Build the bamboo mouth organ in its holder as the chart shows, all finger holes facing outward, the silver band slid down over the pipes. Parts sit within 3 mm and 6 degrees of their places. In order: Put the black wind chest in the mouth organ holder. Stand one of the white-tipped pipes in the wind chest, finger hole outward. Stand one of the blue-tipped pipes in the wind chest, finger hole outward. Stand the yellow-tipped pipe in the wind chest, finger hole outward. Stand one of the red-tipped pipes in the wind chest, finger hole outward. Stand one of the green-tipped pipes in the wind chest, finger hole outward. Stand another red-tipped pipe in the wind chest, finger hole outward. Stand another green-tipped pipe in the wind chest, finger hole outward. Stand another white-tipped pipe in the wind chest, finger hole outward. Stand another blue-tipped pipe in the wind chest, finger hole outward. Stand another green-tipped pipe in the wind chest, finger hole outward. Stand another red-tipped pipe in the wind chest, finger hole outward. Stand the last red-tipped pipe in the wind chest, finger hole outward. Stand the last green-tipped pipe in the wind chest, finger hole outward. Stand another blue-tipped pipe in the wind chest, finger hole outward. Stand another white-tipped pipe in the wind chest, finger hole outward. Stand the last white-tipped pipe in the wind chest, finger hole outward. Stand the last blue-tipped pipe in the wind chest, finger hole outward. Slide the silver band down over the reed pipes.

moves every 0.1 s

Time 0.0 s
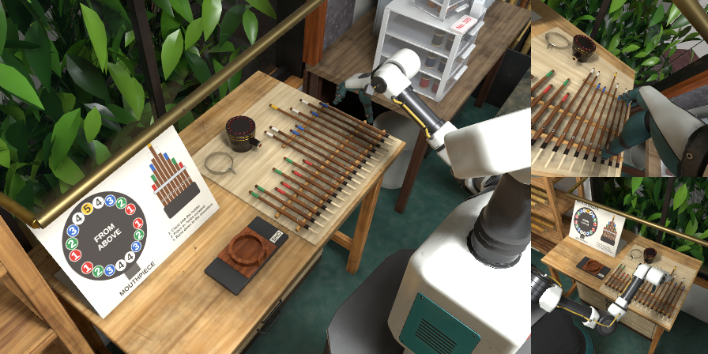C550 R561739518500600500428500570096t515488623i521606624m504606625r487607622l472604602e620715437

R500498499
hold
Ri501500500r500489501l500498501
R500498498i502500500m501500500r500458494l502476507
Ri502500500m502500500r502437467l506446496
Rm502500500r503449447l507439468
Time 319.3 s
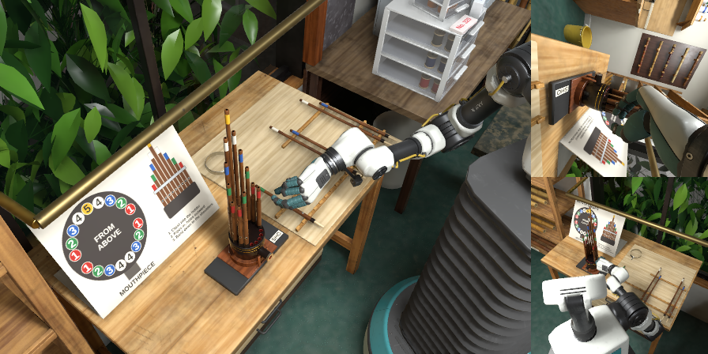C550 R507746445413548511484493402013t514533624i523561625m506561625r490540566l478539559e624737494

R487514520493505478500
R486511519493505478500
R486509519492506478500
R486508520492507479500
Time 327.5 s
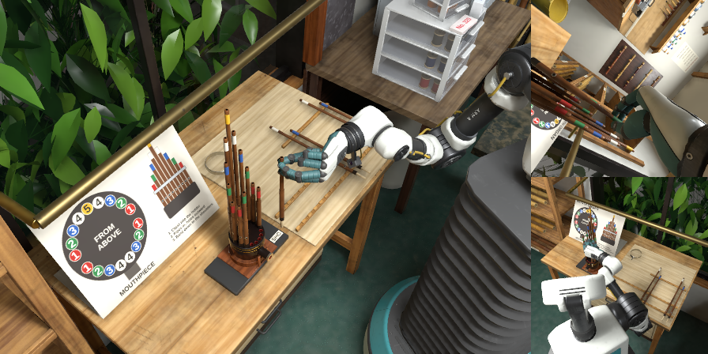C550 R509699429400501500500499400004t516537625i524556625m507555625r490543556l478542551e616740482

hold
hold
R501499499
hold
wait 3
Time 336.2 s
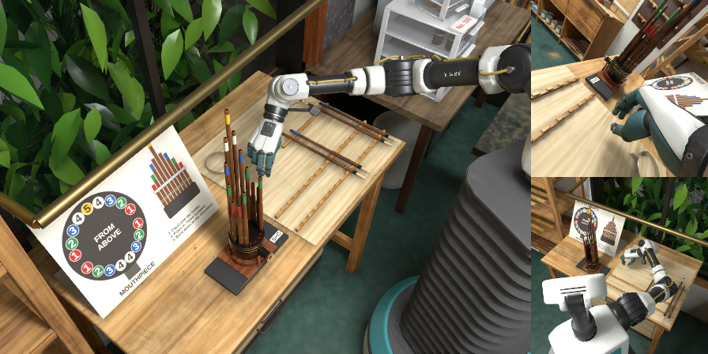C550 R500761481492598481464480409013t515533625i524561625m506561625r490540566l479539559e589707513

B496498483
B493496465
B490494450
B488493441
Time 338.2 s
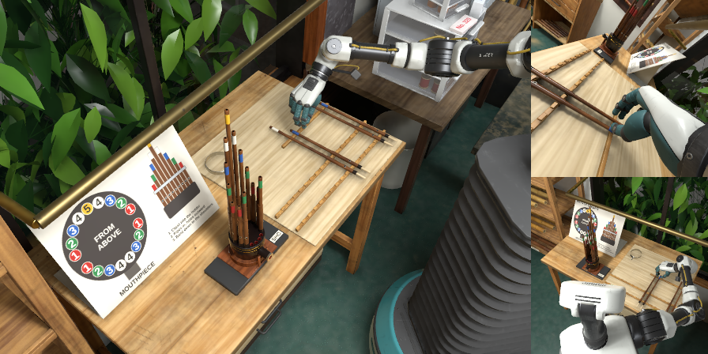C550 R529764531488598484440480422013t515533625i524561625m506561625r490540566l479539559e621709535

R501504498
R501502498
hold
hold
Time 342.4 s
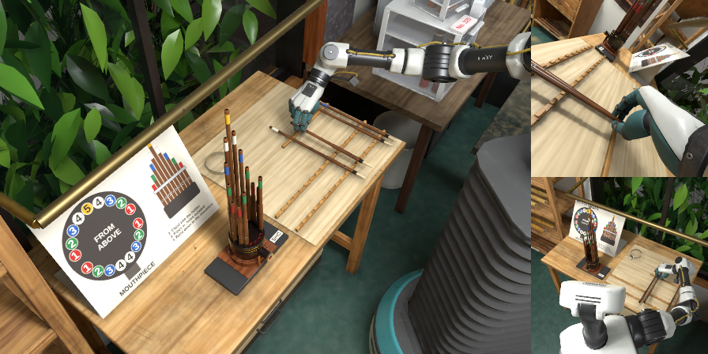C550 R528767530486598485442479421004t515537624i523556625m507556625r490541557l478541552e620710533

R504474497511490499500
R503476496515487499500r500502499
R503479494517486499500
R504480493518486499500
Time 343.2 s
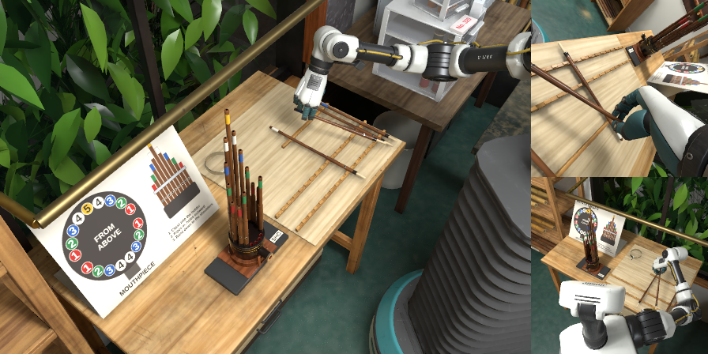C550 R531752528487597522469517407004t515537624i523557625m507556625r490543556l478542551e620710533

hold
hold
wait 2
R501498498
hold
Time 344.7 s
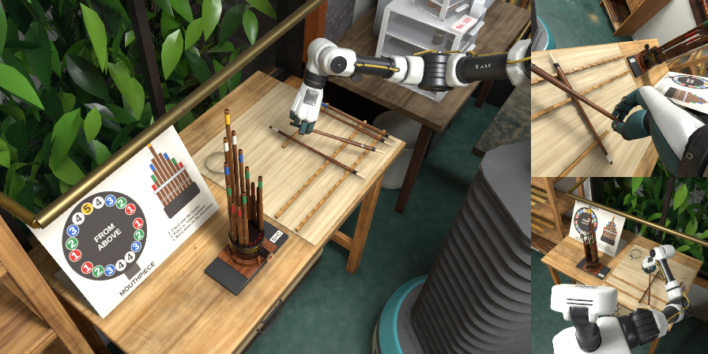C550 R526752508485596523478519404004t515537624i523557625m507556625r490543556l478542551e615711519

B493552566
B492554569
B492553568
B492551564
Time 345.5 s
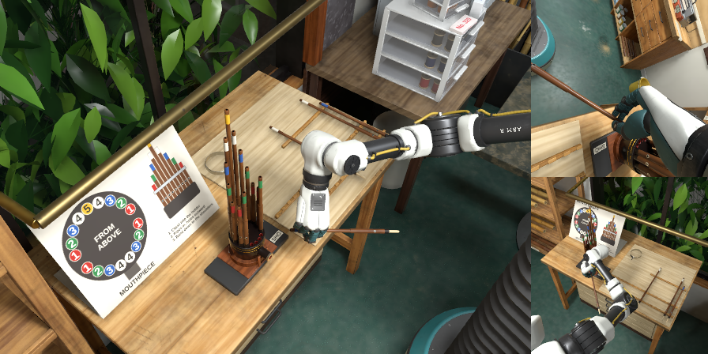C550 R525751422478596517511520403004t515537624i523557625m507556625r490543556l478542551e604711463

hold
hold
hold
hold
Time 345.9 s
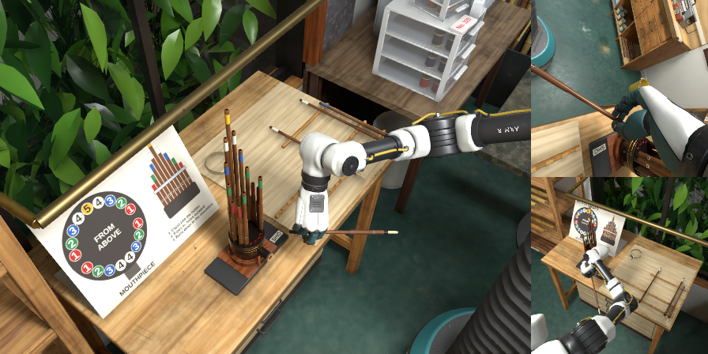C550 R525752423478596516511519402004t515537624i523557625m507556625r490543556l478542551e604711462

R503496496
hold
hold
hold
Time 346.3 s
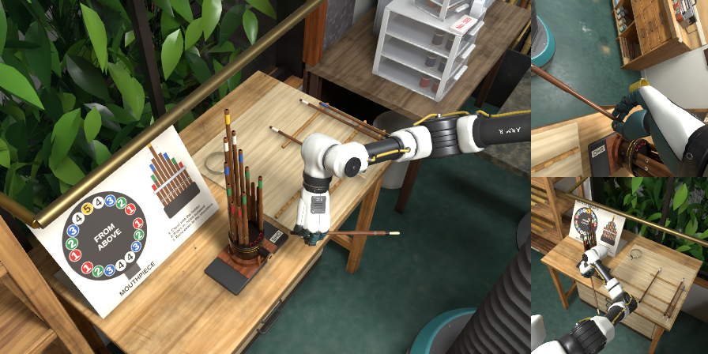C550 R525751422478596517511520403004t515537624i523557625m507556625r490543556l478542551e604711462

R496493496501501505500
R491487491503501510500
R487481487504502516500
R484476484505503520500
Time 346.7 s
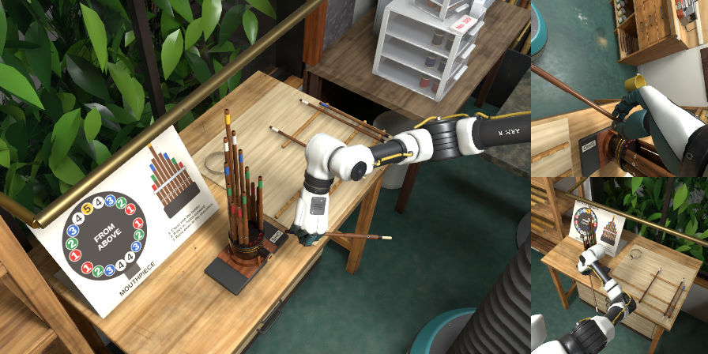C550 R521747419466592520507524403004t515537624i523557625m507556625r490543556l478542551e605713461

R486473483505503522500
R489470482505504523500t500513495i499494498m499494498
R493470484504504524500
R495469485503505524500
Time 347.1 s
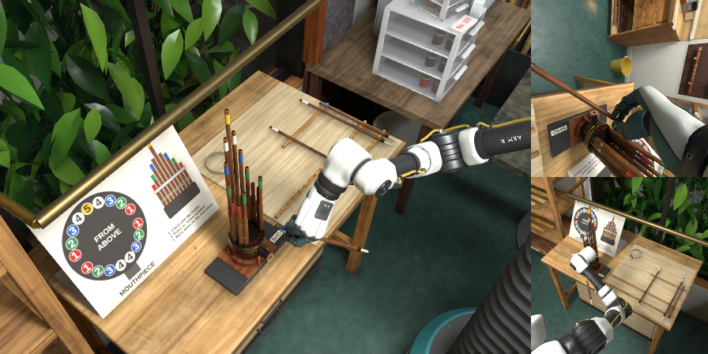C550 R514735413440575528492530405004t514537624i524557625m506557625r490543556l478542551e608719456

R495469487503505524500
R494468489503506524500
R493467492503507523500
R493466495502509523500
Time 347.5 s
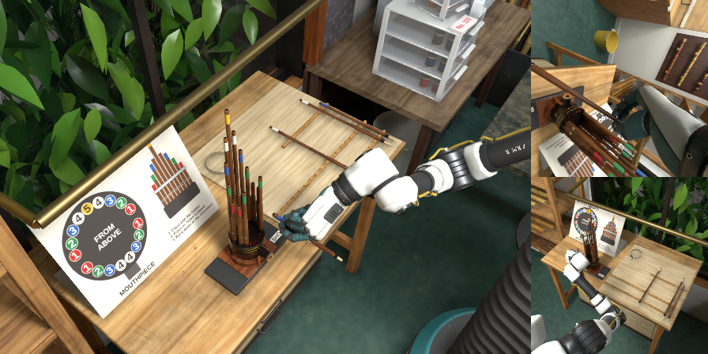C550 R511723409423553536476528407004t514537624i524557625m506557625r490543556l478542551e612726448

R493468500501511521500
R493469505501514520500
R495468509500516519500
R498467510500516518500
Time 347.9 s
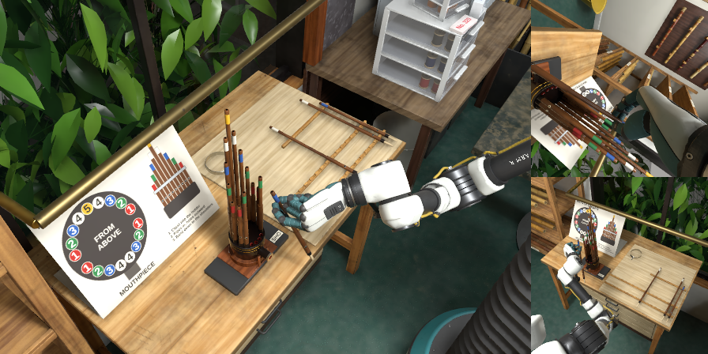C550 R507707411419526553450517415004t514537624i524557625m506557625r490543556l478542551e615730438

R505463507499514518500
R510463501499511517500
R507475499499507513500
R500490500500503507500
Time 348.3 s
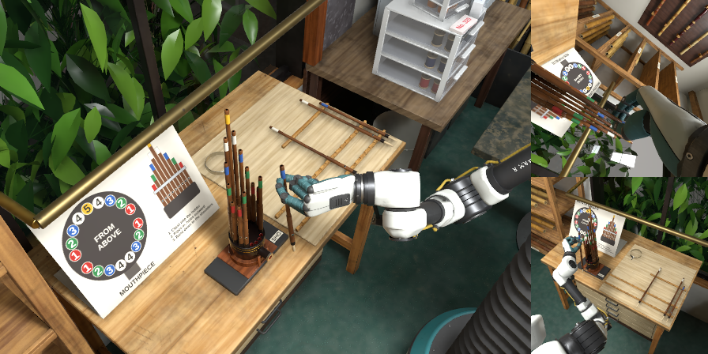C550 R510694413424509565435502424004t514537624i524556625m506557625r490543556l478542551e616732431

R497498501500501503500
hold
R500498500500500501500
R501498500
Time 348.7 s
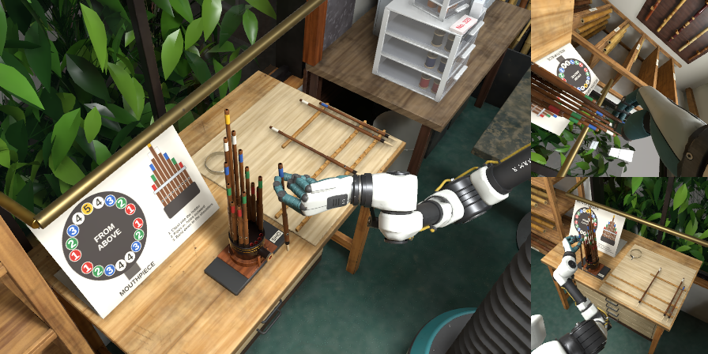C550 R508693413425507566434500425004t514537624i524556625m506557625r490543556l478542551e616732431

hold
hold
R494499499501501502500
R486500500503503504500
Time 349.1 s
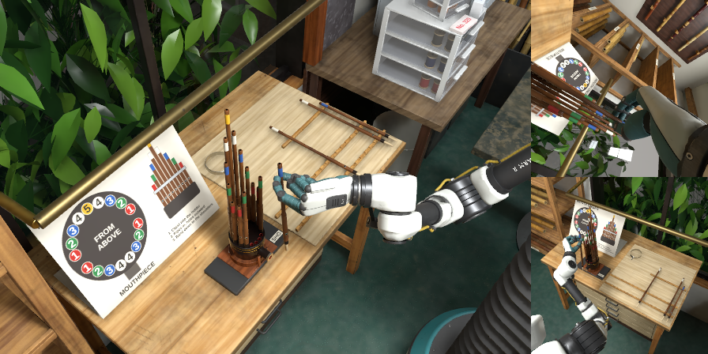C550 R507693413425506566434500425004t514537624i524556625m506557626r490543556l478542551e615732431

R482501500504503505500
R482501499503503505500
R482500500503503505500
R483500501503502504500
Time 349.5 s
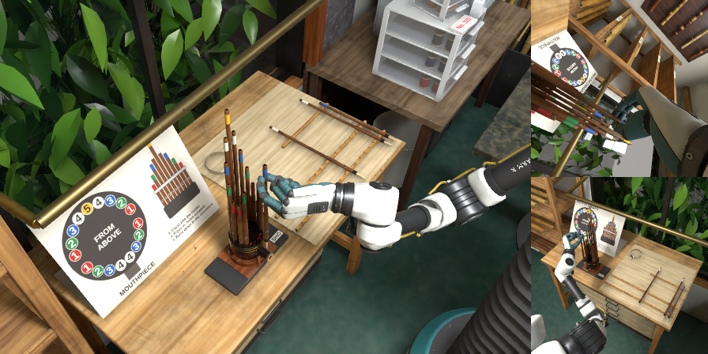C550 R499694414428498570430498428004t514537624i524556625m506557626r490543556l478542551e612730428

R486502503502501503500
R490502504
R495501503
R498499502
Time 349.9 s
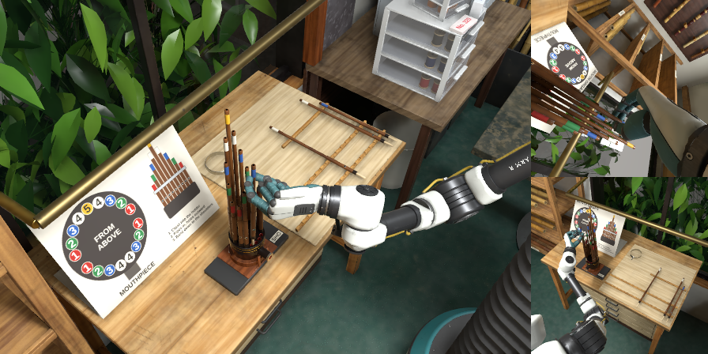C550 R494696415429495571429498429004t514537624i524556625m506557626r490543556l478542551e609728429

hold
hold
hold
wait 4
R501499500501501500500t501513496m499493497
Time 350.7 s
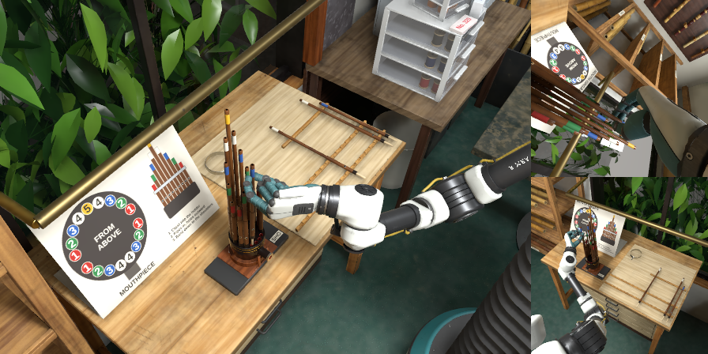C550 R493696415429495570430498429004t514537624i524556625m506557626r490543556l478542551e609728429

R500501500501502500500
R500502500
R501502500
R502501500
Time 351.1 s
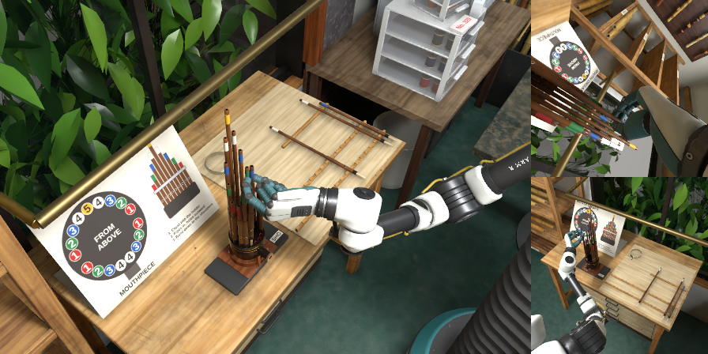C550 R493697416430494572428499430005t514537624i524556625m505556625r490543556l478542551e609728428

hold
hold
R501500499500502501500
R501503498500503501500
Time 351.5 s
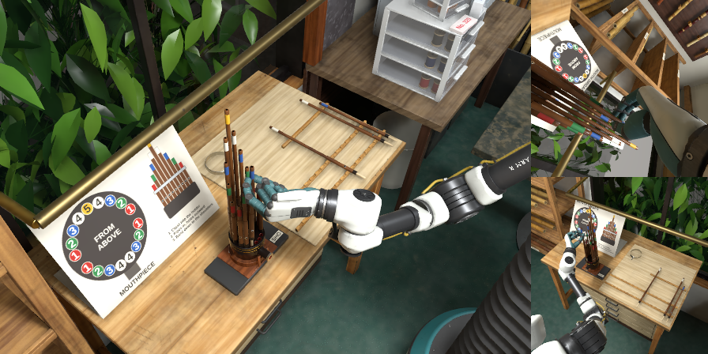C550 R493698416432494573427498432005t514537624i524556625m505557625r490543556l478542551e609728428

R501505498
R501506500
R500506501500500499500
R499506500
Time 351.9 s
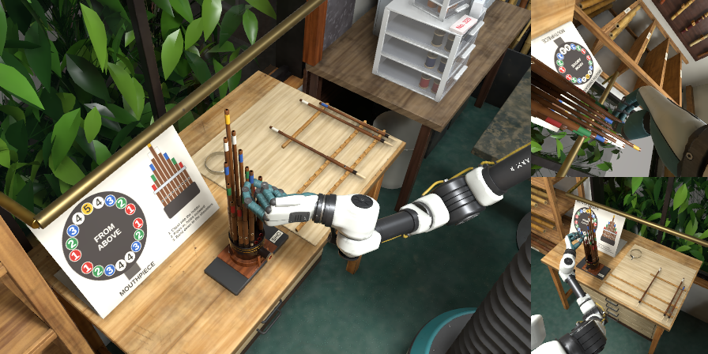C550 R493701416432495573426499432005t514537624i524556625m505556625r490543556l478542551e610728428

R500503499500500499500
hold
hold
R502498500t501510497i500496499m500495498
Rt500503499i500499499m500498499
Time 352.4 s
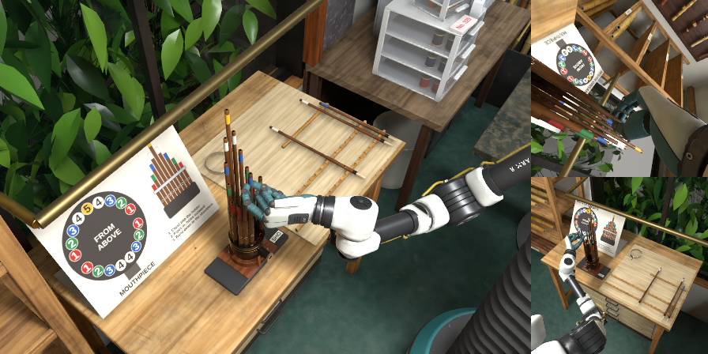C550 R492703415432495573426499432005t514537624i524556625m505557626r490543556l478542551e610728427

Rt500499500i500501500m500501500
Rt500497500i500503500m500503500
Rt500497500i500504500m500504500
hold
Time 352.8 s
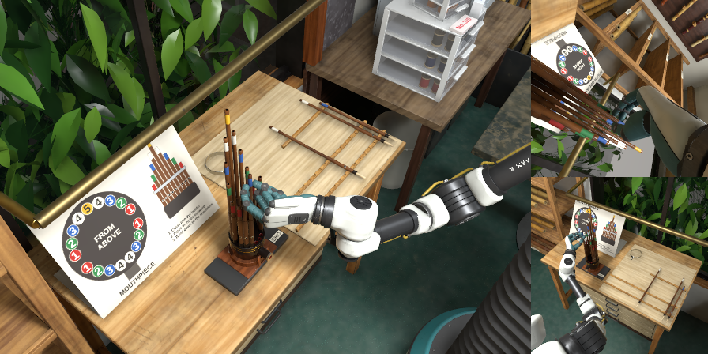C550 R492703415432495573426499432010t514534624i524559625m506559626r490543556l478542551e610728427

Rr500499502l500499501
Rt501499500r500498506l500500503
Rr500499504l500499504
Rm501500500r500497504l501497504
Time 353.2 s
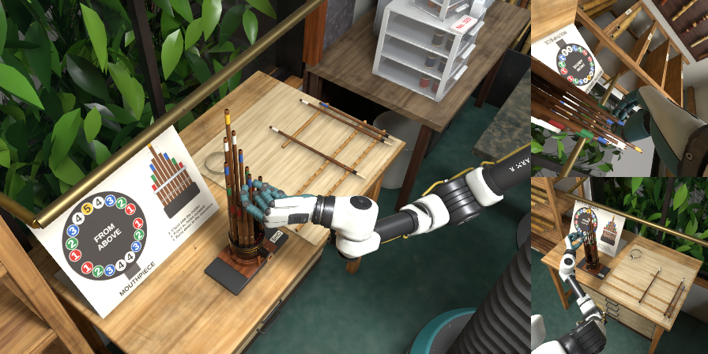C550 R492703415432495573426499432014t515533624i524561625m506561626r490541560l478541554e610728427

Rr500498504l501498505
hold
hold
R508498492r500500502l500500502
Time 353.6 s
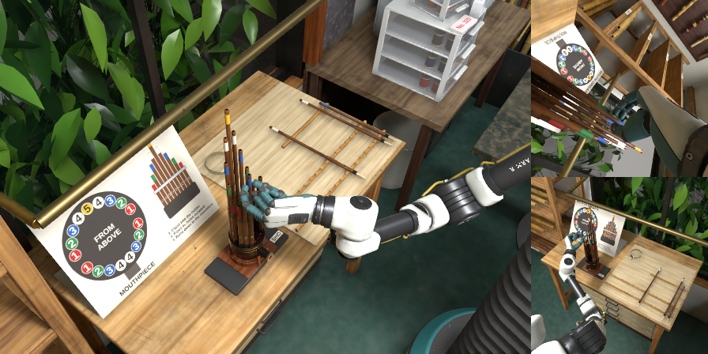C550 R493703415432495574426499432014t515532624i524561625m507561626r490539564l479539559e610728427

R516500484l500500501
R520509482498500497500r500501501
R521519485496499494500r500501501
R523530489494497490500
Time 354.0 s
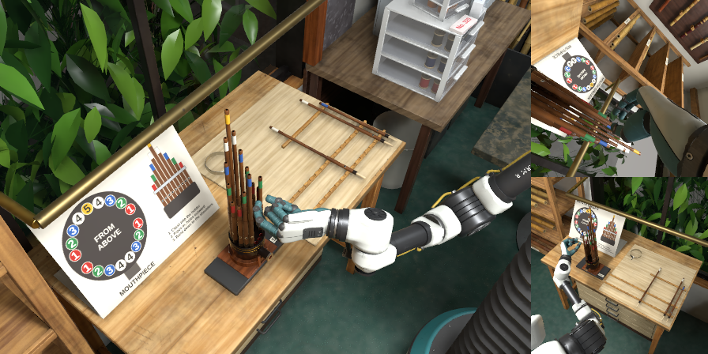C550 R499707409432500573427500432014t515532624i524561625m507561626r490540566l478539560e615732423

R526536491493495486500
R528538493492493483500
R528537494491492483500
R528535494491492483500
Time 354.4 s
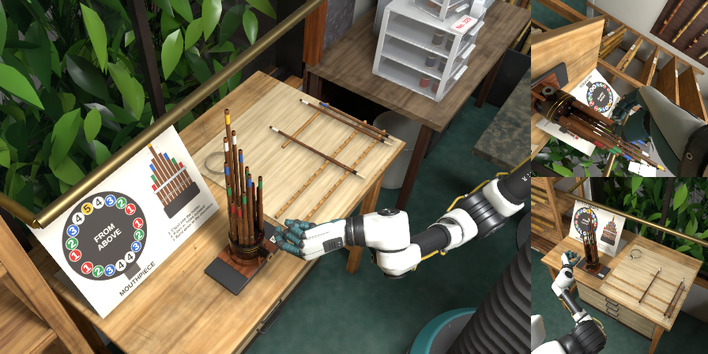C550 R511727405428527563436508423014t515532624i524561625m507561626r490540566l478539560e625737425

R527532495491492483500
R526528495492492484500
R525525495494492486500
R518517495496494490500
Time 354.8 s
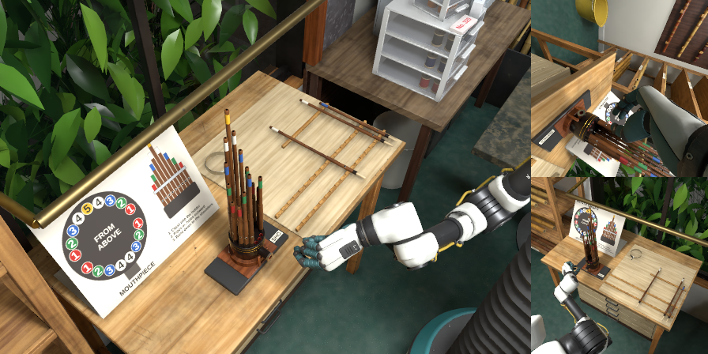C550 R522740403429548551448513416014t515532624i524561625m507561626r490540566l478539560e632740431

R512511496497496493500
R506505498498498496500
hold
hold
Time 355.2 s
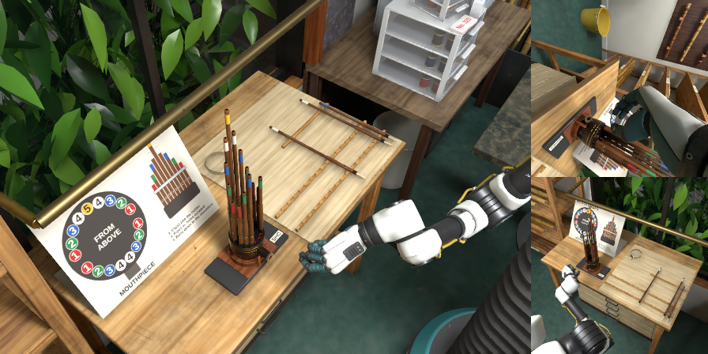C550 R524742402430553548451514414014t515532624i524561625m507561626r490540566l478539560e633740433

hold
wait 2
R499498500
hold
hold
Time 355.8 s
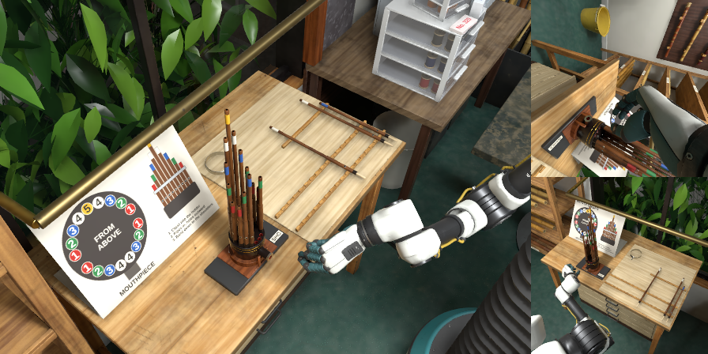C550 R523742402430553548451514414014t515532624i524561625m507561626r490540566l478539560e633740433

hold
B501498497
B502491487
B504481473
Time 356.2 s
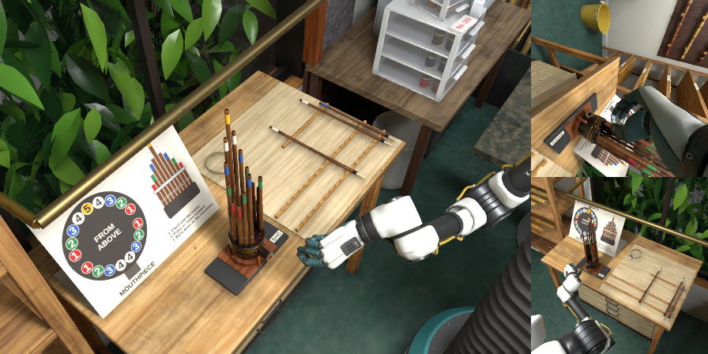C550 R522742407431552550449514415014t515532624i524561625m507561626r490540566l478539560e632740435

B505472460
B506463448
B507457438
B508451430
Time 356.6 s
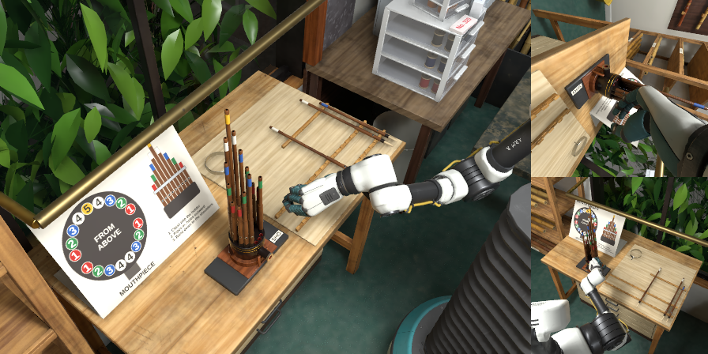C550 R516742448441553561435514425014t515532624i524561625m507561626r490540566l478539560e629739454

B508449427
B508448425
B508450427
B508453432
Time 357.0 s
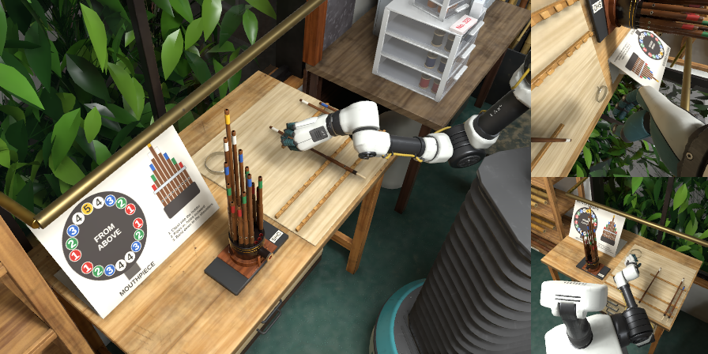C550 R518742501455553572421514441014t515532624i524561625m507561626r490540566l478539560e630740482

B507458439
B506464449
B505473462
B504482474
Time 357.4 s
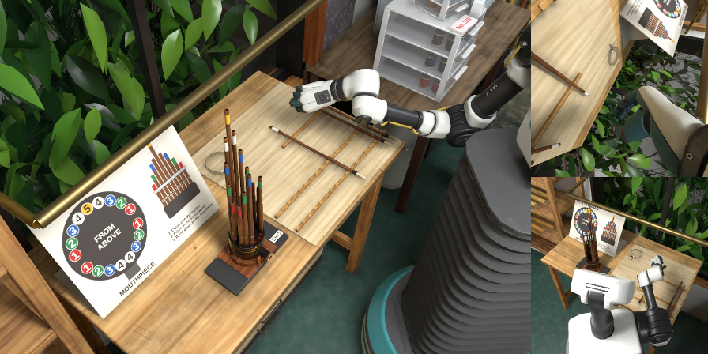C550 R526742535466553578413514452014t515532624i524561625m507561626r490540566l478539560e635740501

B501493488
hold
hold
hold
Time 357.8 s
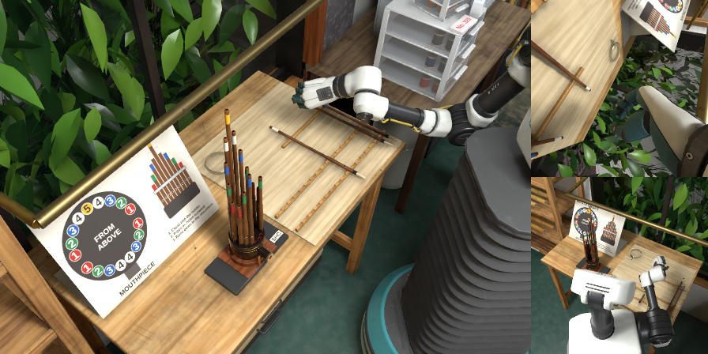C550 R527742536467553578412514454014t515532624i524561625m507561626r490540566l478539560e636740503

hold
hold
hold
hold
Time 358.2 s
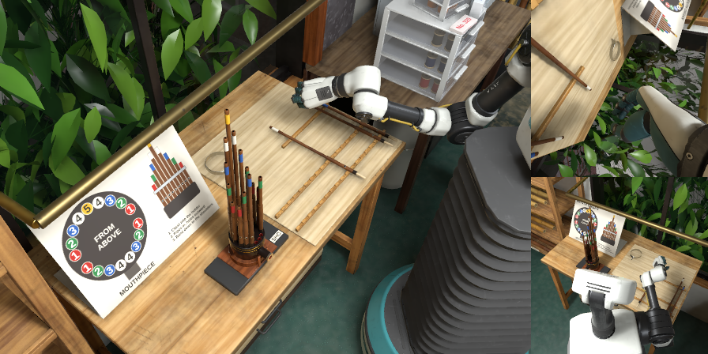C550 R527742537467553578413514454014t515532624i524561625m507561626r490540566l478539560e636740504

hold
R498501499497498498500
R495505499492496497500
R492508499488495495500
